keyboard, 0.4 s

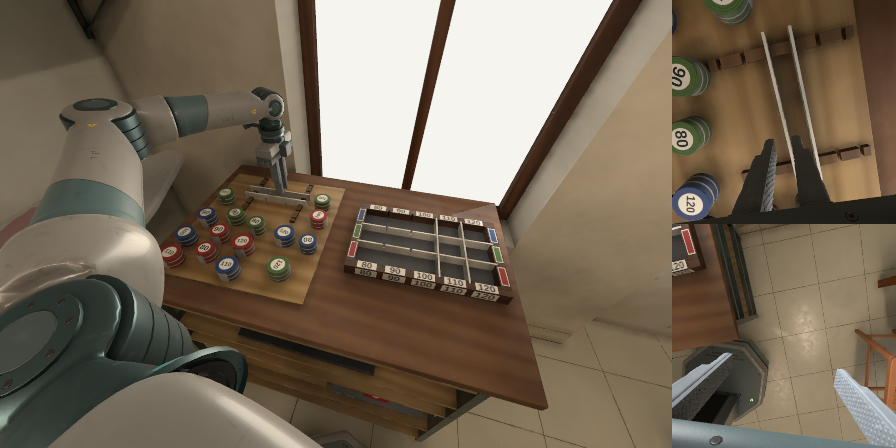R 517 294 68, 0 100 0, 82 0 -57, 128. L -176 498 694, 0 100 0, 32 0 95, 20. Base. Head 35 43. Camera 578, 0 69 72, 100 0 0

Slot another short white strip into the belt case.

L> a8 f3 w4 q1
